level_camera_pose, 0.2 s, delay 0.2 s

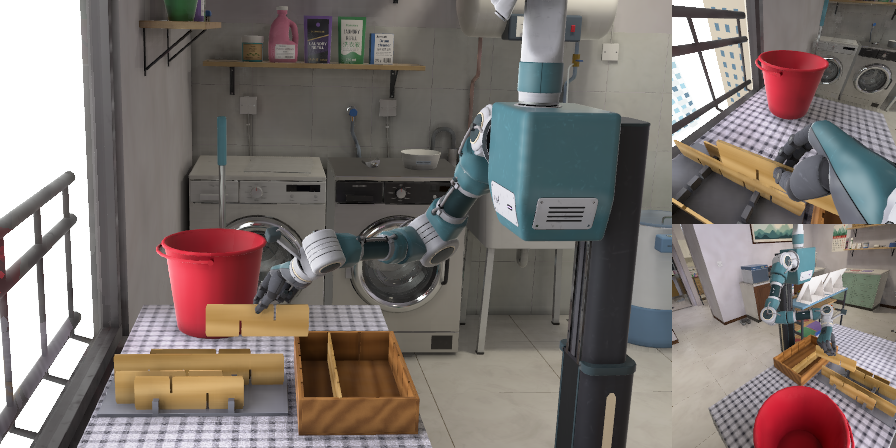R -146 585 1728, -53 84 -3, -16 -6 99, 0, tips 17 43 122, 22 57 124, 5 56 123, -10 38 59, -21 37 55. Base. Camera 1502, 1 23 97, 100 -2 0
R463646682447584497484494599000t500500500i500500500m500500500r500500500l500500500 B500500500

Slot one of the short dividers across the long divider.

R486646693447585497484494599000t501516492i499492497m500493497l501500500
